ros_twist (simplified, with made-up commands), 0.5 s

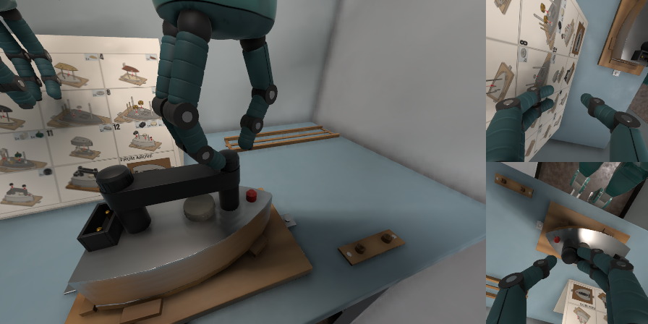R 348 -19 156, 0 0 -100, -57 82 0, 30, tips 0 -24 146, 12 23 147, -12 23 147. L 476 242 191, 0 0 -100, -93 -36 -1, 40, tips 0 30 146, 12 -27 146, -12 -28 147. Base. Head -8 32. Camera 197 -12 227, 84 -12 -53, -14 -99 0

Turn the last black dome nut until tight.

right_twist: {linear: {x: 0.000, y: 0.000, z: 0.014}, angular: {x: 0.00, y: 0.00, z: 0.00}}
right_gripper: {position: 0.039}
right_thumb: {thumb_x: 0.000, thumb_y: -0.017, thumb_z: 0.005}
right_index: {index_x: 0.000, index_y: 0.016, index_z: 0.005}
right_middle: {middle_x: 0.000, middle_y: 0.017, middle_z: 0.004}
left_twist: {linear: {x: 0.000, y: 0.000, z: 0.000}, angular: {x: 0.00, y: 0.00, z: 0.00}}
left_gripper: {position: 0.041}
left_thumb: {thumb_x: 0.000, thumb_y: 0.000, thumb_z: 0.000}
left_index: {index_x: 0.000, index_y: 0.000, index_z: 0.000}
left_middle: {middle_x: 0.000, middle_y: 0.000, middle_z: 0.000}
cmd_vel: {linear: {x: 0.000, y: 0.000}, angular: {z: 0.000}}
head: {pan: 0.00, tilt: 0.00}
